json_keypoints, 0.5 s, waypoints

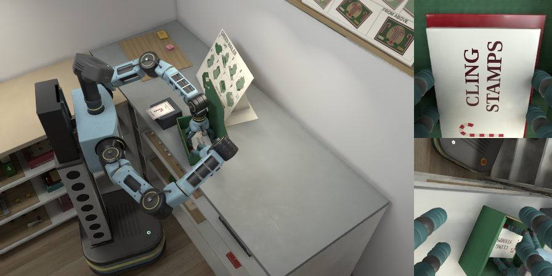R 394 -319 162, -27 51 -82, -39 72 58, 63, tips 18 -39 131, 19 40 131, -19 40 131, -19 -40 131. L 461 -80 30, 0 1 -100, -100 4 0, 79, tips 19 48 131, 19 -48 131, -19 -48 131, -19 48 131. Base. Camera 124 -1299 1394, 20 65 -73, 95 -31 -2
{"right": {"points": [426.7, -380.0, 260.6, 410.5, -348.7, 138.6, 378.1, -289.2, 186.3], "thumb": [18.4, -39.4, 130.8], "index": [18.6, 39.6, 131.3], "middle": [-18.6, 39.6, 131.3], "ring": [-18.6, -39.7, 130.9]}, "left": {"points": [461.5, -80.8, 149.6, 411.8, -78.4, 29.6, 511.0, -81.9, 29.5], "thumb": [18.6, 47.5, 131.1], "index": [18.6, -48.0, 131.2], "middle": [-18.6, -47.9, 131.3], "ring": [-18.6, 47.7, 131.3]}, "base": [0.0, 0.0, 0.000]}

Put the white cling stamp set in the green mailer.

{"right": {"points": [426.7, -380.1, 260.5, 410.5, -348.9, 138.4, 378.1, -289.2, 186.4], "thumb": [18.4, -39.0, 130.7], "index": [18.6, 39.7, 130.5], "middle": [-18.6, 40.2, 130.4], "ring": [-18.6, -39.9, 130.5]}, "left": {"points": [461.1, -79.2, 146.6, 418.9, -77.2, 26.6, 503.5, -80.3, 26.6], "thumb": [18.5, 34.1, 131.1], "index": [18.6, -26.7, 131.0], "middle": [-18.6, -26.6, 131.1], "ring": [-18.6, 26.6, 131.0]}, "base": [0.0, 0.2, 0.000]}
